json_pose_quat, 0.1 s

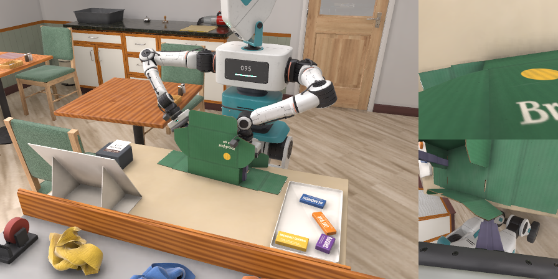R 257 -187 37, 0 65 -76, -3 -76 -65, 0. L 411 95 15, 0 0 -100, -2 -100 0, 2. Base. Camera 1638 511 845, -81 -38 -45, -42 91 -1
{"right": {"position": [0.257, -0.187, 0.037], "rotation": [0.345, -0.938, 0.013, 0.007], "gripper": 0.000}, "left": {"position": [0.411, 0.095, 0.015], "rotation": [0.000, -1.000, 0.010, 0.000], "gripper": 0.002}, "base": [0.000, 0.000, 0.000]}

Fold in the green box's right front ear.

{"right": {"position": [0.285, -0.196, 0.038], "rotation": [0.341, -0.940, 0.011, -0.003]}, "left": {"position": [0.411, 0.094, 0.004], "rotation": [0.000, -1.000, 0.012, -0.001], "gripper": 0.003}}
